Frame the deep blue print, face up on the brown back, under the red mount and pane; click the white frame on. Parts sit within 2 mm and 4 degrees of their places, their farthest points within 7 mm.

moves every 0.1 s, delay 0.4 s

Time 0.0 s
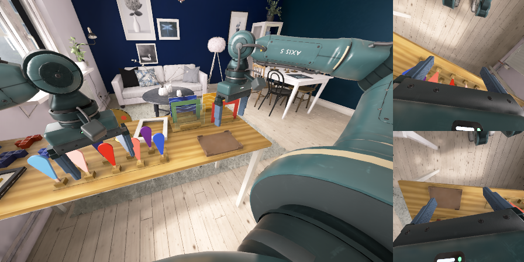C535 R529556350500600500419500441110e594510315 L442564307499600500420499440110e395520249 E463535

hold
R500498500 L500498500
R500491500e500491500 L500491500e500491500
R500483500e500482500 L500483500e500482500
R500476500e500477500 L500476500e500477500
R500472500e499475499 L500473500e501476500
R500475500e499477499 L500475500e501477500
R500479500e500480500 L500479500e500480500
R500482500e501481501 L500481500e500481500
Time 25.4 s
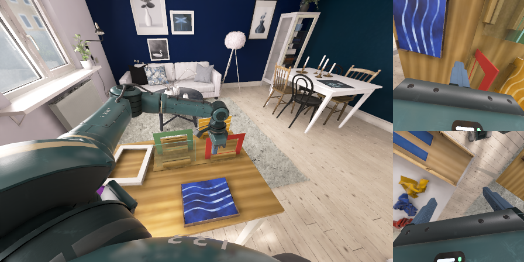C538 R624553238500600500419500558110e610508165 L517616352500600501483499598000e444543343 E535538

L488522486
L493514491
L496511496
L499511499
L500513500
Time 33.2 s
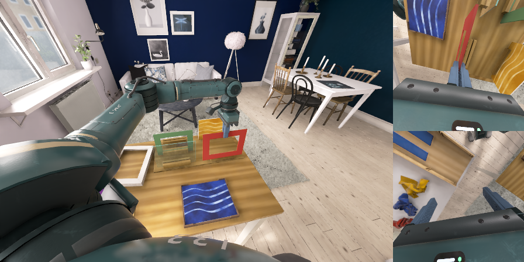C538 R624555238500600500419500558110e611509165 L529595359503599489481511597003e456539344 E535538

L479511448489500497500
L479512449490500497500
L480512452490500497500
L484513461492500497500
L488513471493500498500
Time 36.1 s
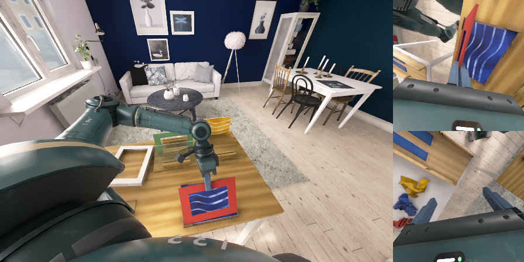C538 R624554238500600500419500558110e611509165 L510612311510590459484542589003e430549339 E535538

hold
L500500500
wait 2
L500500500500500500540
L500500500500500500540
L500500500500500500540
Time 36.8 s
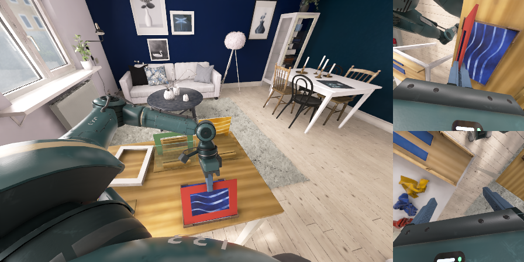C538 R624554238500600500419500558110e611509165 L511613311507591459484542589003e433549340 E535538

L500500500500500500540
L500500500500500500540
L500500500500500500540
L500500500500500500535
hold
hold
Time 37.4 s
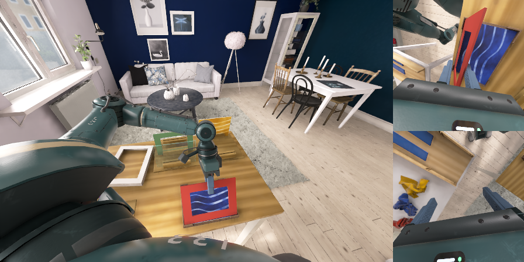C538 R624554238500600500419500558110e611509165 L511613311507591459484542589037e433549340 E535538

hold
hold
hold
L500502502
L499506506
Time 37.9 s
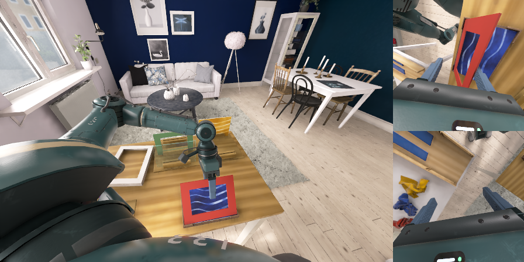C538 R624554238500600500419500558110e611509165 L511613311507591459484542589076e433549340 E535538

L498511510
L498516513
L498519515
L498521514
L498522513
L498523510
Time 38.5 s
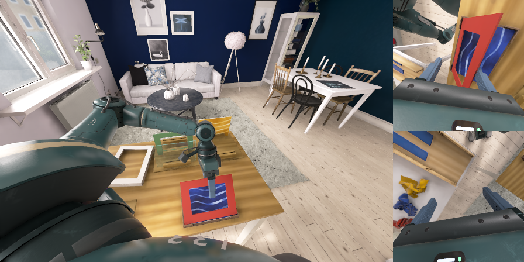C538 R624554238500600500419500558110e611509165 L510617315507591459484542589076e433551340 E535538

L498524509
L498524508
L499522507
L499518506e504505500
L499513507e504501501
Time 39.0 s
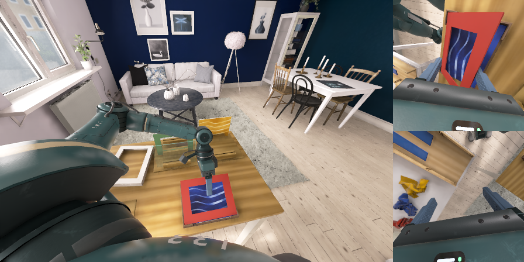C538 R624554238500600500419500558110e611509165 L509627321507591459484542589076e434555339 E535538

L499506508e503499501
L499501508
L499500507
L499497506
L499491505
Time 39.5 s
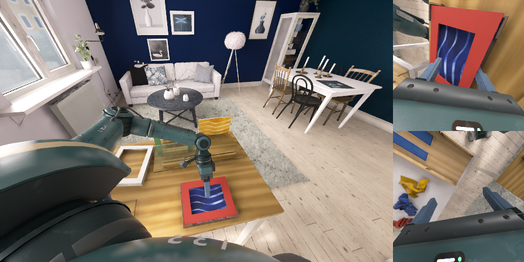C538 R624554238500600500419500558110e611509165 L508637325507591458484542589076e436557339 E535538

L499486505
L499485503
L500489501
hold
L500499500
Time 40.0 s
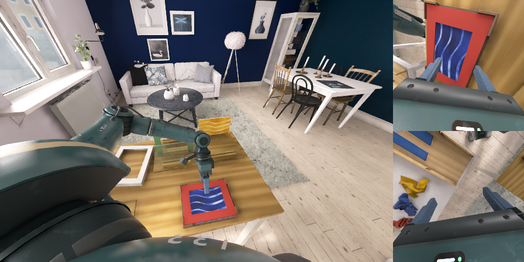C538 R624554238500600500419500558110e611509165 L508634328507591459484542589076e435556339 E535538

hold
hold
hold
L497496503
L494491506502500500460
L489484511504500501500
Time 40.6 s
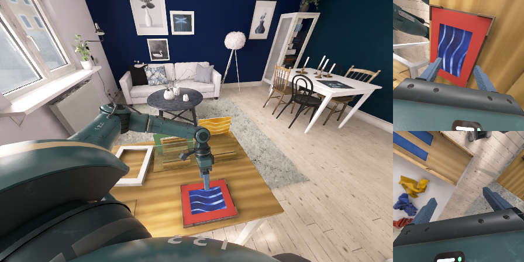C538 R624554238500600500419500558110e611509165 L508631329507591459484542589076e434555339 E535538

L484477515506500502500
L478471520508499502500
L476467522509499501500
L474465524509500502500
L474465524510500503500
L473467525511500503500
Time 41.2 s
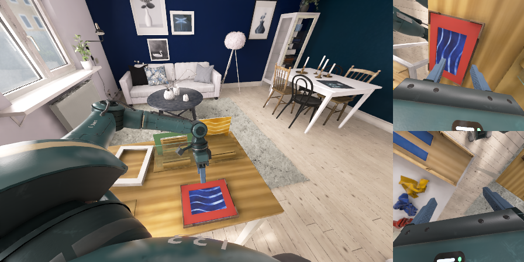C538 R624554238500600500419500558110e611509165 L502623334506593465483536592050e427550338 E535538

L472470527512500502500
L471474529512499502500
L471479531511499502500
L472488529508500502500
L475494526506500502500
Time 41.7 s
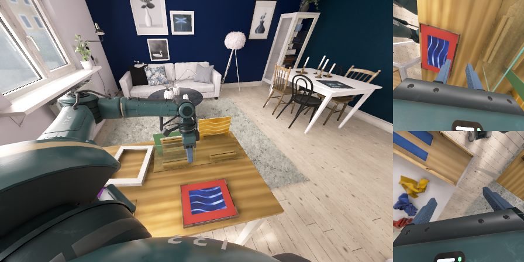C538 R624554238500600500419500558110e611509165 L488605347503598483481517597036e415542332 E535538

L481498520504500502500
L489500512502500501500
L495501506
hold
hold
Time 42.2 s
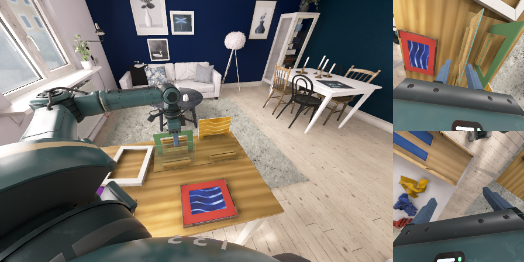C538 R624554238500600500419500558110e611509165 L474597361500600499480501598036e408540327 E535538

hold
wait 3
L500504500
L500509500
L500516500e500500501
L500521500e501500501
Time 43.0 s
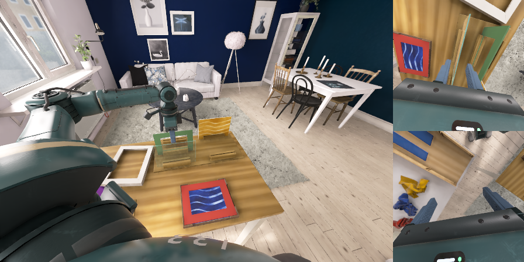C538 R624554238500600500419500558110e611509165 L472598364500600500480500598036e407540327 E535538

L501522500
L501523500500500500480
L501518500
L500512500
hold
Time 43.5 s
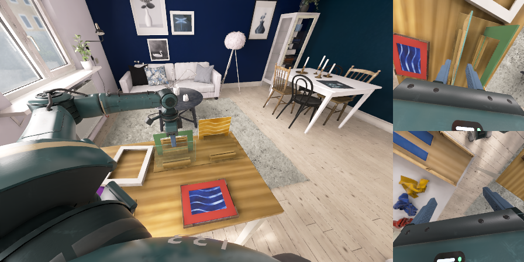C538 R624554238500600500419500558110e611509165 L472606363499600499480500598036e408541328 E535538

hold
hold
L500500500501500500484
hold
hold
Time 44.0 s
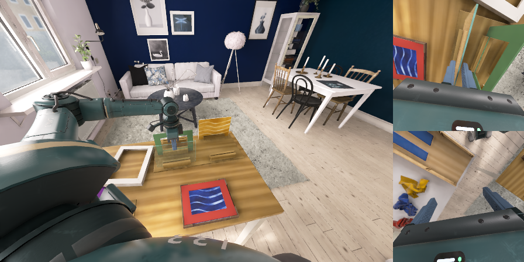C538 R624555238500600500419500558110e611509165 L473612364499600499480500598016e409542328 E535538

hold
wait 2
L500494500
L500487500
L501476500
L501468499499500500500
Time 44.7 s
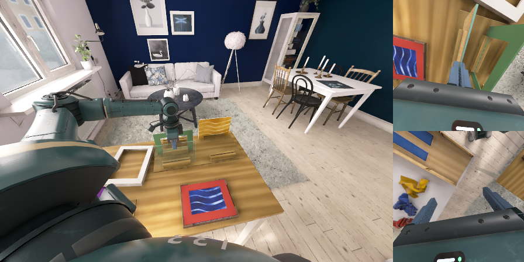C538 R624555238500600500419500558110e611509165 L473612364499600500480500598002e408542328 E535538

L505465493498500499500
L510470486497500499500
L517483477495500499500
L524495469492500498500
L529505462490501497500
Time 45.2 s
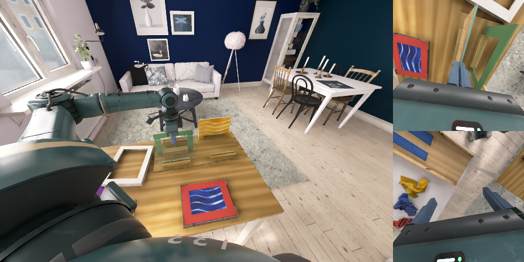C538 R624555238500600500419500558110e611509165 L473599362500600499480501598002e408540327 E535538

Re500501500 L532510459490501497500e515500510
L533512457490500497500
L532511457490500497500
L532512456489500497500
L531512458490500497500
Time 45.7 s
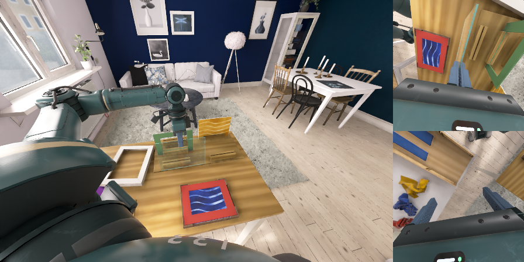C538 R624554238500600500419500558110e611509165 L486597346503599486482515597002e413540331 E535538

L531512459490501497500
L529512461491501497500e524507510
L523512468492500498500
L517512477494500498500
L510511487496500499500
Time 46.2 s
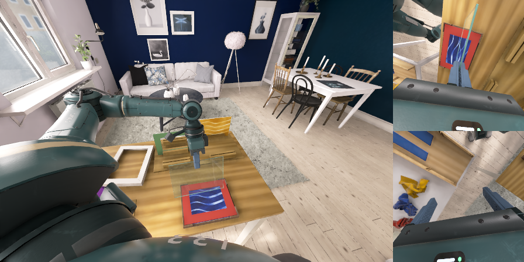C538 R624554238500600500419500558110e611509165 L504603321508594467484534592002e424544337 E535538

L505508495498500499500
hold
hold
hold
hold
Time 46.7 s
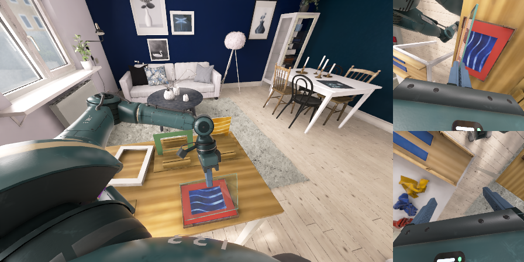C538 R624554238500600500419500558110e611509165 L511609313510591459484542589002e431547339 E535538

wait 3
L499501500
L499503499
L499505499499500500500
L499506500
L500505500
L500504500
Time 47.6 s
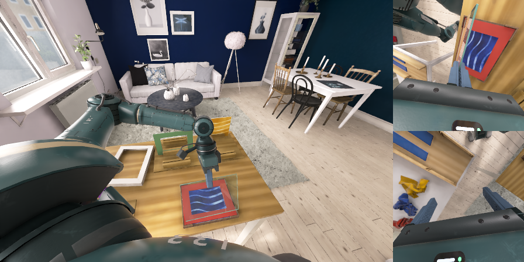C538 R624554238500600500419500558110e611509165 L510609313511591459484542589002e431548339 E535538

L500504500
L500504500
L500500500
hold
hold
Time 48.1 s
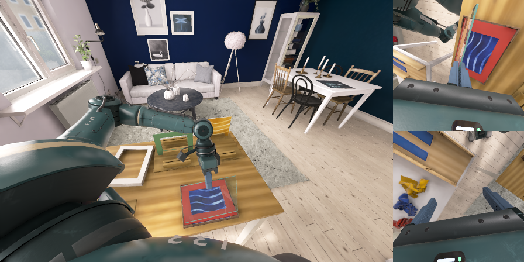C538 R624554238500600500419500558110e611509165 L510612313510590459484543589002e431549339 E535538

hold
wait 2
L498499498
L497498496
L497499496
L497500497
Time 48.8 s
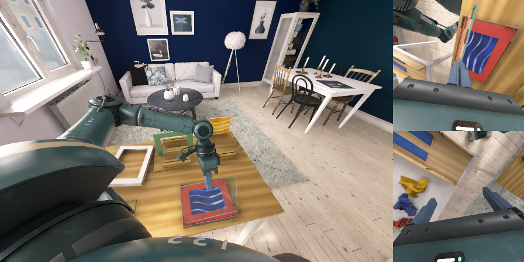C538 R624554238500600500419500558110e611509165 L510612313510590459484543589002e431549339 E535538

L499501498500501501500
L500501498500501502500
L502501499499501503500
L502501499
L502502499499501502500
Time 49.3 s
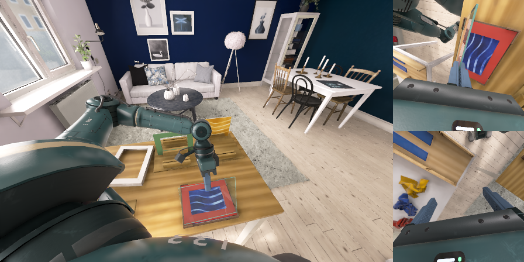C538 R624554238500600500419500558110e611509165 L509611311511591459485542589002e430549339 E535538

hold
L501501500
hold
hold
hold
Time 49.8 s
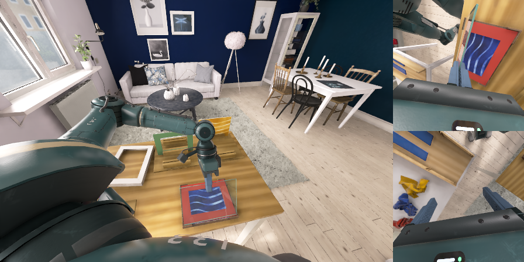C538 R624554238500600500419500558110e611509165 L510612311507590458485543589002e433549340 E535538

hold
L500500500501500500540
L500500500500500500540
L500500500500500500540
L500500500500500500540
L500500500500500500540
L500500500500500500540
L500500500500500500537
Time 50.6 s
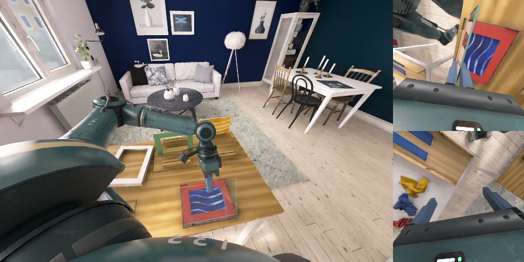C538 R624554238500600500419500558110e611509165 L510612311507590458485543589016e433549340 E535538

hold
hold
hold
hold
hold
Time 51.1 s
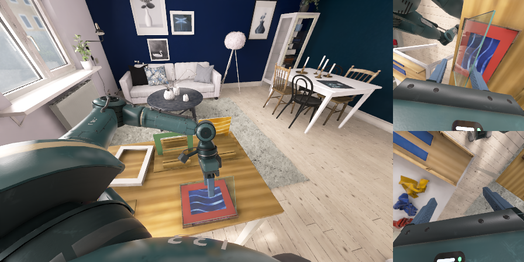C538 R624554238500600500419500558110e611509165 L510612311507591458485542589066e433549340 E535538

L500502502
L499505505
L498511510
L497516514
L497520515
L498521514
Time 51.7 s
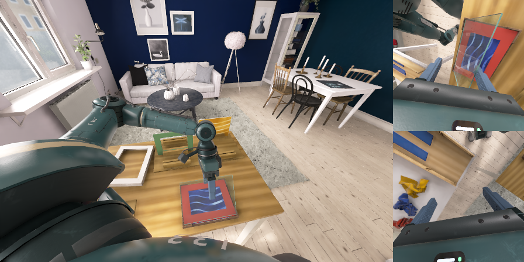C538 R624554238500600500419500558110e611509165 L510613311507591458485542589076e433550340 E535538

L498522512
L498523511
L498523509
L499524508
L499523507
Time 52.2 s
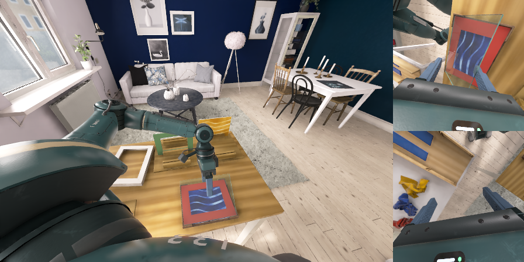C538 R624554238500600500419500558110e611509165 L509622318506590458485543589076e433553339 E535538

L499519506e504505500
L499513506e504501501
L500505507
L499501508
L498499508
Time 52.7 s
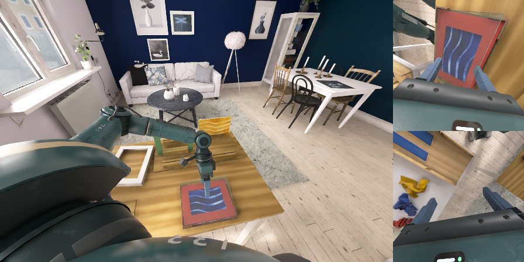C538 R624554238500600500419500558110e611509165 L508634323506590458485543589076e435558339 E535538

L499497507
L499491506
L499487504
L500485503
L500489501
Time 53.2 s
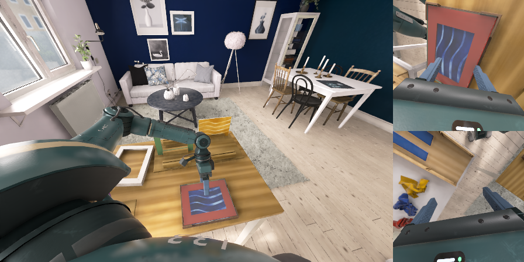C538 R624554238500600500419500558110e611509165 L507636327506590458485543589076e436557339 E535538

L500495500
hold
L500500500
hold
hold
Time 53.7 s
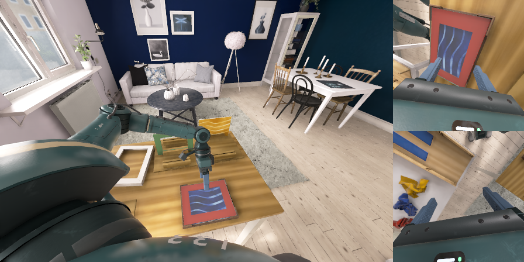C538 R624554238500600500419500558110e611509165 L507630328507591458484542589076e434555339 E535538

R500506499500501500500 L496500502501502500500
R499513497500503500460 L492499504501505499480
R499525494500506500460 L485498507502508498500
R499535492500509500460 L479498509503512498500
R499545490500511500460 L473498512504516497500
R499549488500512500460 L471498513504517497500
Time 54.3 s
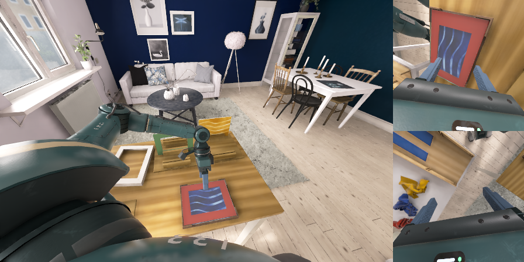C538 R624557237500600500420500560105e611511164 L506630329506591459488542590074e433555339 E535538

R499542490500510500460e508584496 L475498512503514497500
R499530495500507500460e504581503 L481498509502511498500
R499526495500506500460e497556503 L485499507502509499500
R499525493499506500460e493532497 L485499507502509499500
R497529493499507500460e491521492 L480498509503511498500
